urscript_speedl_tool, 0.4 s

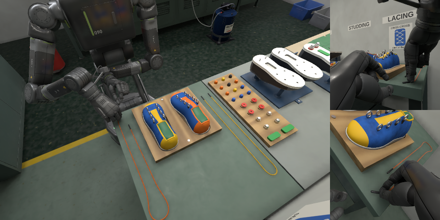R -235 588 416, 6 100 7, 79 0 -61, 0, tips 13 46 124, 17 53 126, 6 44 65, -10 42 59, -21 41 53. L -240 584 505, 26 43 -87, -70 70 14, 4, tips 15 -33 124, 16 -60 125, 6 -44 74, -10 -40 66, -22 -39 60. Base. Camera 604, -3 80 61, 100 4 0

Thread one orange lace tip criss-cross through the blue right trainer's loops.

speedl(in_tool([0.028, -0.043, 0.002, -0.07, 0.00, 0.63]), a=5) # right
rq_move(255) # right
set_thumb([0.000, 0.000, 0.000]) # right
set_index([0.000, 0.000, 0.000]) # right
set_middle([0.000, 0.000, 0.000]) # right
set_ring([0.000, 0.000, 0.000]) # right
set_little([0.000, 0.000, 0.000]) # right
speedl(in_tool([0.000, 0.000, 0.000, 0.00, 0.00, 0.00]), a=5) # left
rq_move(245) # left
set_thumb([0.000, 0.000, 0.000]) # left
set_index([0.000, 0.000, 0.000]) # left
set_middle([0.000, 0.000, 0.000]) # left
set_ring([0.000, 0.000, 0.000]) # left
set_little([0.000, 0.000, 0.000]) # left
set_base([0.000, 0.000, 0.000])
